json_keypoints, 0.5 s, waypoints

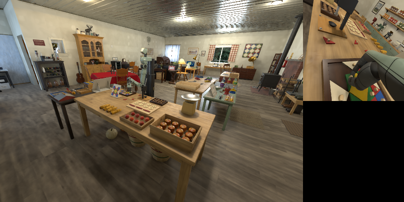R 491 -16 48, 1 0 -100, 71 70 1, 0, tips 20 42 148, 22 69 150, 8 53 80, -14 50 72. Base. Camera 2026 1592 756, -76 -53 -38, -58 81 3
{"arm": {"points": [490.1, -16.2, 167.9, 484.2, -23.4, 47.9, 498.5, -9.4, 48.0], "thumb": [19.9, 41.8, 148.3], "index": [22.0, 68.7, 150.3], "middle": [8.2, 53.2, 80.4], "ring": [-13.7, 50.2, 71.5]}, "base": [0.0, 0.0, 0.000]}

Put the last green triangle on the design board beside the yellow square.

{"arm": {"points": [490.0, -16.7, 165.8, 484.2, -23.9, 45.8, 498.4, -9.7, 45.9], "thumb": [20.5, 46.0, 147.3], "index": [22.6, 64.6, 148.6], "ring": [-13.7, 49.4, 72.1]}, "base": [-0.2, 0.0, 0.000]}
